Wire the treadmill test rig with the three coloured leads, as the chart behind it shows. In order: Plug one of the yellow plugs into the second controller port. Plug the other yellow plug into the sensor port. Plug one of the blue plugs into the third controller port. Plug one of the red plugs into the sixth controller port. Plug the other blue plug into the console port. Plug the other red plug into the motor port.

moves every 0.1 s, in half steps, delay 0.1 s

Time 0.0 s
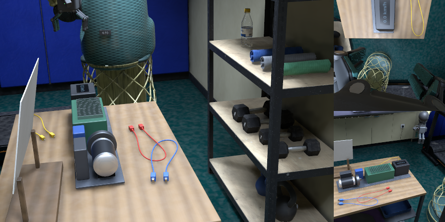C520 R395592770500600501400500509112e312482840

hold
B500500504
B500500515
R502500500 B500500530
B500500544
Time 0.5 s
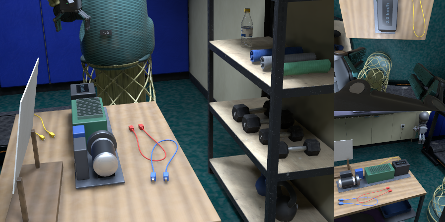C520 R401592769500600501400500505112e315482834

R506500498 B500500555
B500500564
B500500570
B500500573
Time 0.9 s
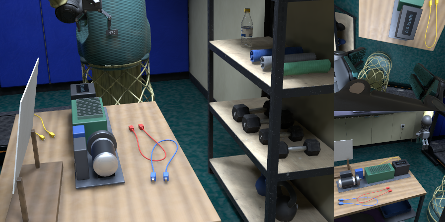C520 R428592767500600501401500486112e332482815

B500500572
R502500502 B500500566
B500500558
B500500548
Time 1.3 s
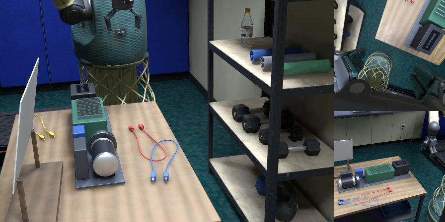C520 R457592771499600501406500467112e353482799

B500500536
R498500499 B500500521
B502500507
R496498500 B510500498
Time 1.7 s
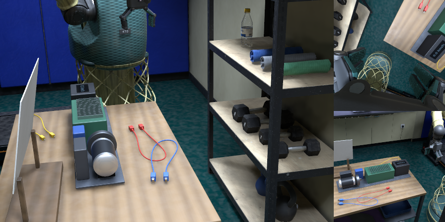C520 R467592773499600500408500460112e361482794

B522500493
B534500489
B544499486
B553499484
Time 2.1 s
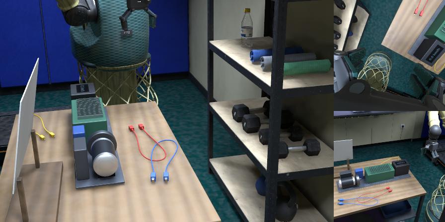C520 R468592759500600500407500463112e363482783

B559499485
B561499484
B562499483
B559499484
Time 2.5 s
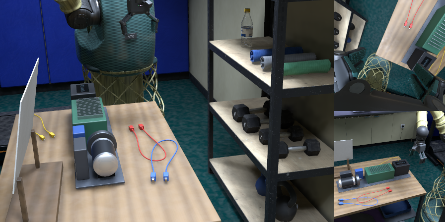C520 R471592733500600501405500467112e366482762

B553499486
B544499488
B534500491
B521500496
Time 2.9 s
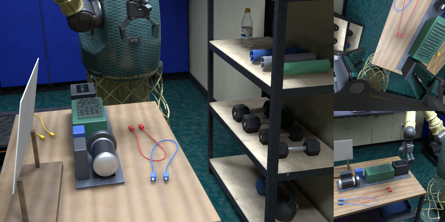C520 R471592713500600501404500471112e368482746

hold
hold
hold
hold
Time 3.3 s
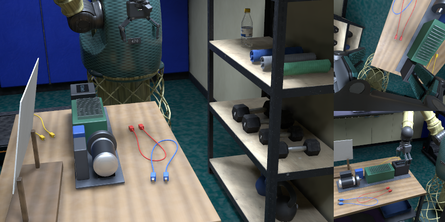C520 R471592712500600500404500471112e369482745

hold
hold
hold
hold
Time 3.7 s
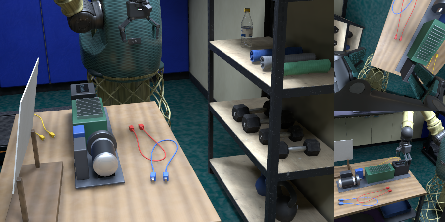C520 R471592712500600501404500471112e369482745

hold
R490504497500500500460
R477510495500498500460
R449520488500496500460
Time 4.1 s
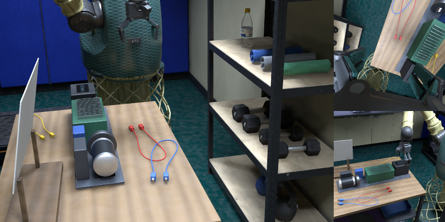C520 R469593711500600501404500471096e367483745

R423530480500496500460e434526498
R407538475500496500500e419534497
R400542472500494500500e416536501
R400542472499492502500e417538505
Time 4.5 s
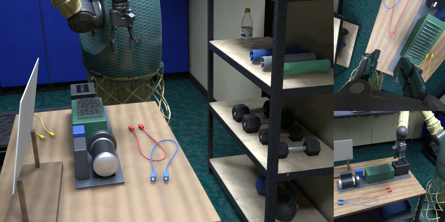C520 R450601706500600501406501467056e350489745

R400540472499494502500e417540509
R400542472499494502500e420542513
R400544472499494502500e423544511
R403550474499494502500e427548511
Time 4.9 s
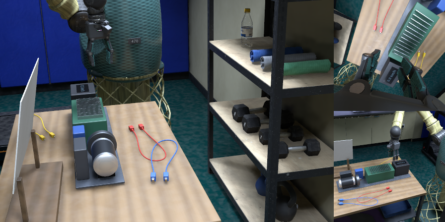C520 R428610700500600501407501462056e331499747

R406556472499494502500e434550509
R408560471499494502500e439552508
R411562470499494502500e443552509
R412562472499494504500e446552510
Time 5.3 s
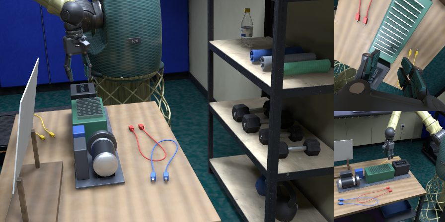C520 R408623694501600502409501458056e316512749

R412564472499494504500e448552511
R419568472499494502500e454550506
R425574472499494502500e465550499
R440584472499494502500e478546489
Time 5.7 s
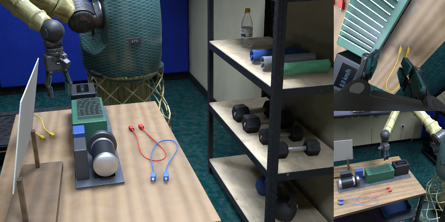C520 R390639688500600502411501454056e306524750

R453590475497494501500e490542480
R467584479497494501500e500536473
R476568484499496502500e504528474
R486540491e503516484
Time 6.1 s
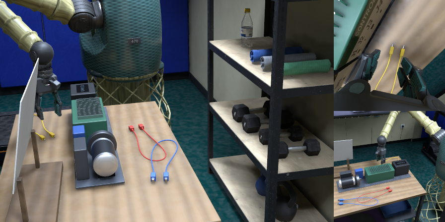C520 R382657683500600502413501450056e305532745

R495516496
hold
hold
hold
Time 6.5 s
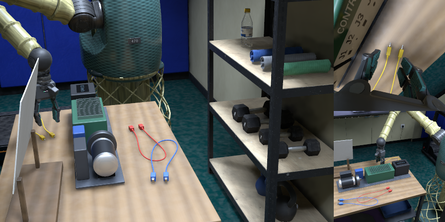C520 R381659683499600501413500450056e305533744

hold
hold
R502500501
hold
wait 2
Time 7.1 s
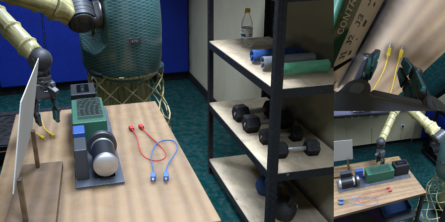C520 R381659683499600501413500450056e305533744

R502508501500496500474
R506520502500494500500
R511538499500490500500
R513550498500488500500e519518468
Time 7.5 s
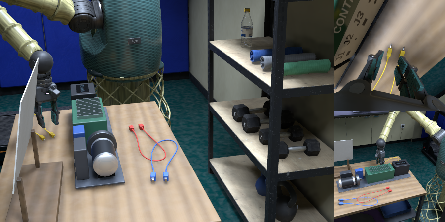C520 R383663683499600501416500446030e307534741

R508554501500490500500e513522471
R504546501e512520476
R502532501e509512484
R502522501e506512489
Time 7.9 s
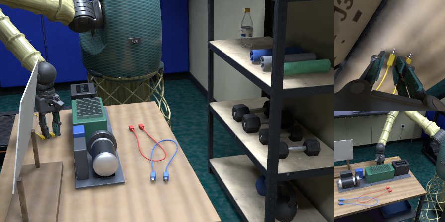C520 R384672683499600501418500443031e310537736

R502522501
R500522500502500501497
R500522500502500501508
R500522500501500503490
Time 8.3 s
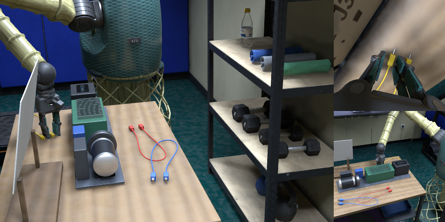C520 R384672683500600501418500443029e309538736

hold
hold
R497522497499500502508
hold
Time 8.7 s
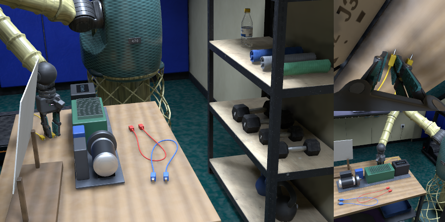C520 R384672683500600501418500442024e310538736

R497522497
R501502498500500500500
hold
hold
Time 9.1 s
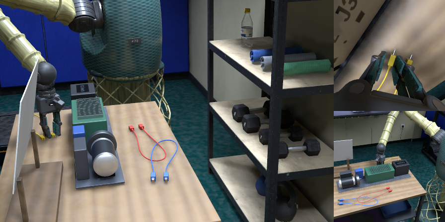C520 R384672683500600501419501442029e309538737

hold
hold
R499500502
R497498503501498503500
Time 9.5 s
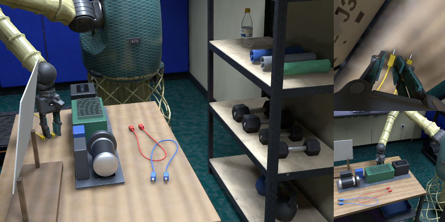C520 R384672683500600501419501442030e309537737

R496498505
R496500505
R496504505
R499508502
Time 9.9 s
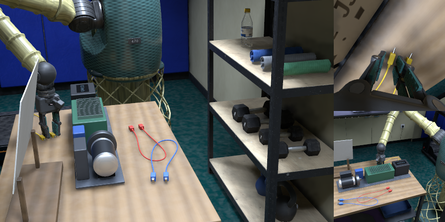C520 R383672683499600501419500441030e309537737

R499508502
R499508502500500500481
hold
hold
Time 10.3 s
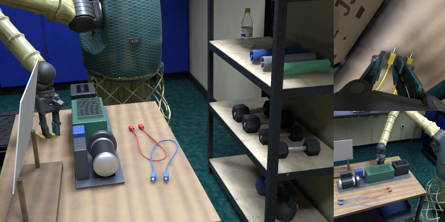C520 R383672684500600501419501441012e309537737

hold
R501506498501502503497
hold
hold
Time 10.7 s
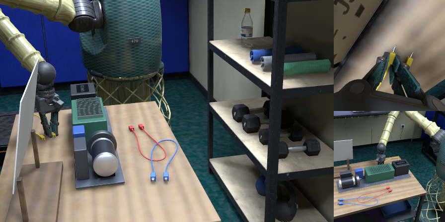C520 R383672684500600501419500442012e309537737

hold
R501500498500490500500
R501490498500480500500e494502506
R503470499499464502500e489498513
R504452499499452502500e485492520
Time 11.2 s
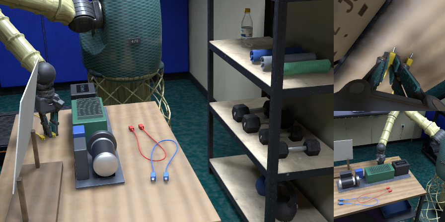C520 R383671683500600501426501433012e308537739

R505440497500444500500e481488527
R505438497500440500500e481490527
R502448492500440500500e485492522
R502466488502442501500e493502508
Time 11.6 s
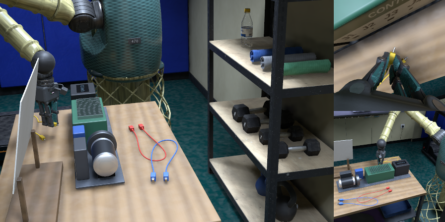C520 R384658683500600500460500408012e304535744

R506492489502442501500e499510496
R509512492500442500500e504512487
R514520496500448500500e510510482
R519518500500460500494e512506481
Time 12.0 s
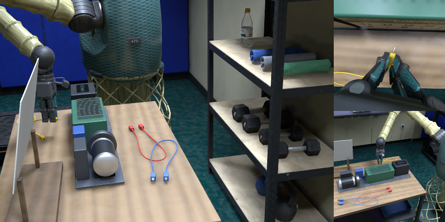C520 R385658681500600501503501400012e304537742

R516512503500476500494
R510504503500490500494
hold
hold
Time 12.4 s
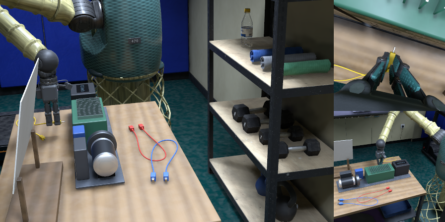C520 R388660681499600501519501402012e306537740

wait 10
R502498501
hold
hold
hold
R506502506
R513504511501498498500
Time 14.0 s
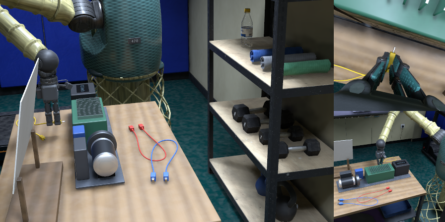C520 R388660681500600501518501402012e306537740

R523506514
R529506515499498496500
R527504513
R522502509e509500490
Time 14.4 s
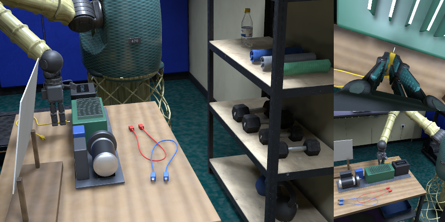C520 R393661684502600501520500402012e309537738

R517500505e509498492
R514500502e509500492
R510498501
hold
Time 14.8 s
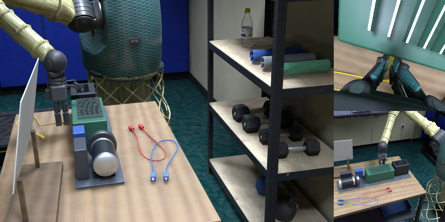C520 R396662685502600501520501402012e310536736

R504498501500500500500
hold
hold
R510498501
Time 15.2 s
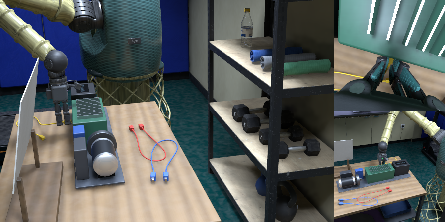C520 R396662685501600501520501402012e310536736

R516498503
R518498504
R518498504
R516498503
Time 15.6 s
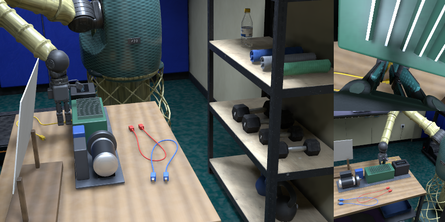C520 R398662685501600501520501402012e313535735

hold
R514498502
hold
R510498501
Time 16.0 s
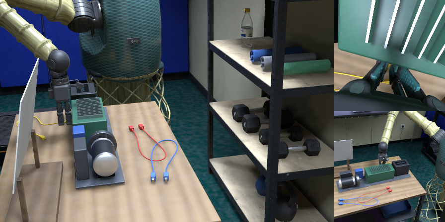C520 R398662685501600501520501402012e313535734

R506498500
R502498501
R500498500
hold
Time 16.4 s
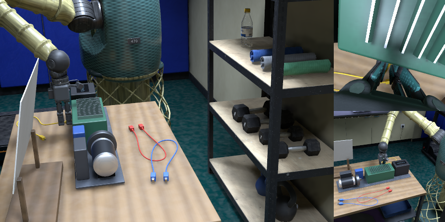C520 R398662685501600501520501402012e312535735

R501498498
hold
hold
R501498498500500500510
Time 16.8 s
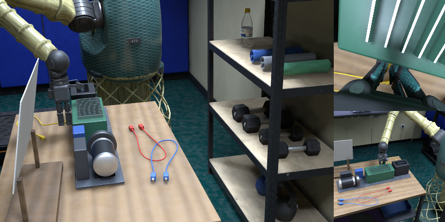C520 R398662685501600501520501402012e312535735

hold
R500498500
hold
hold
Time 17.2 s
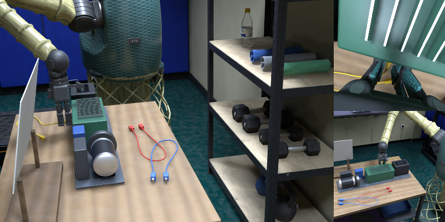C520 R397661685501600501520501402022e312535735

hold
R498494499
R496488499500502500500e489504509
R488474498500510500500
R480464498500520500500
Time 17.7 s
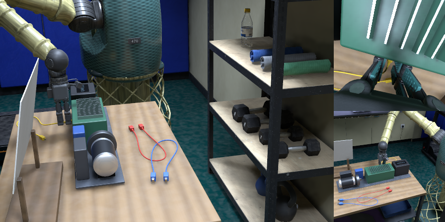C520 R397660685502600501519501402022e310535738

R472462495499534502500
R468470494499548502534e480490529
R465486491499556502500e482498524
R464500487499558502500e489500513
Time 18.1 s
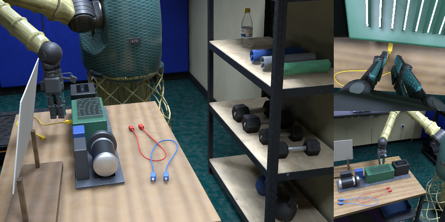C520 R390653684501600500489500401027e305534744

R463510484501558503500e493500508
R461512483501558503500e494502506
R457510484499558502500e491502510
R457506482499556502500e493498510
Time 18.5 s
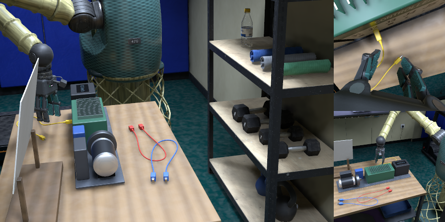C520 R382655680500600501447501415056e303534746

R465508485501548503500e496500505
R475508488501538503500
R485506493499524502500
R495502496499510502500
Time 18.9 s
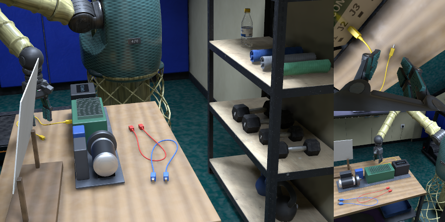C520 R374657677499600501422500437056e302534747

R500500500500504500500
hold
hold
hold
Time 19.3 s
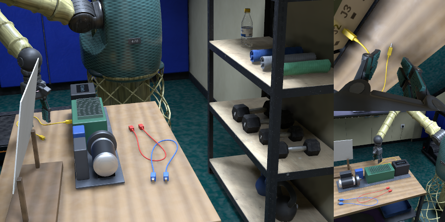C520 R374657677500600501420500440056e302534747

hold
hold
hold
R502510501500498500475
R502522501500496500500
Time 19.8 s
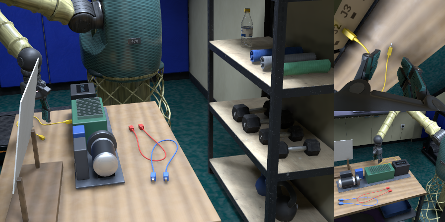C520 R374658677500600501421500439054e302535747

R504538501500494500500e508514482
R504550501500492500500e510518476
R502552501e510520476
R502544501e509516480
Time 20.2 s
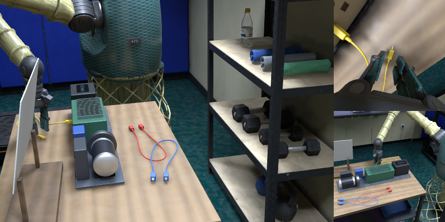C520 R374668676499600502424501436031e305538742

R501532503e507512485
R501520503498498499500e505508491
R502510501e501504496
R501506503500500500490e501504496
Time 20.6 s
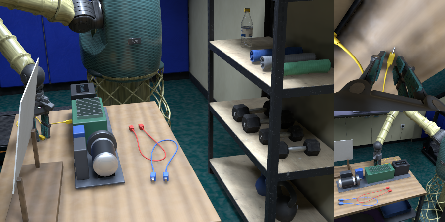C520 R375672677500600501424500435031e306540740

R500506500500500500490e501502498
R500506500499500502490e503502497
R498506499499502502489
hold
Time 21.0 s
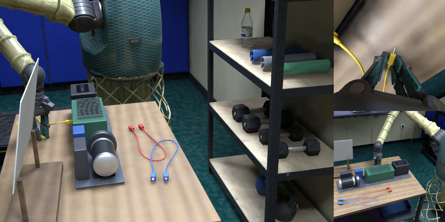C520 R375672677500600501424500435012e305540740

hold
hold
R500506500501500503497
hold
hold
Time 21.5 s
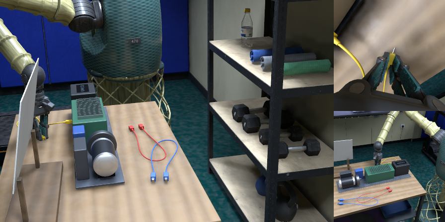C520 R375672677499600501424500435012e306540739

R498500499502496501500
R499492497503490503500
R505474491505476506500
R512454483506464508500
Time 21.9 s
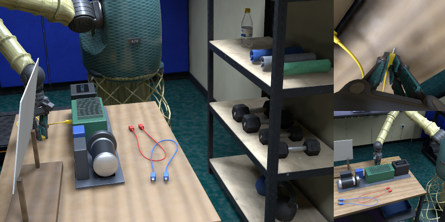C520 R375671676498600502428500431012e307538739

R525444466509454511500e543470472
R540442452508448513500e559468458
R551452439508448515500e578468445
R556464430506448514500e589474438
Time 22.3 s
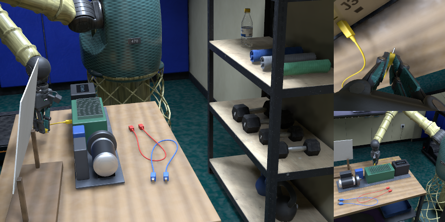C520 R381660668489599506457500410012e319532730

R558478422506448514500e594486435
R558488418503448516500e595494438
R557492413500448515500e591500443
R554494414498452512500e585504451
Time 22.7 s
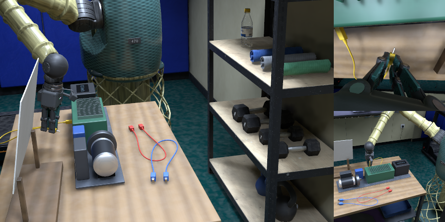C520 R393656650476597503495501400012e340530717

R544496422499464510500e572510460
R532498426498478508500e556516468
R520502431497488503500e543520472
R514504435e535522475
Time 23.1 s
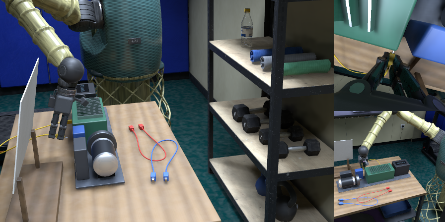C520 R402655633469595496519502402012e354534708

R509502446e527520481
R507502458498502499494e519520485
R504500474498500499494e511512491
R499500489498500499494
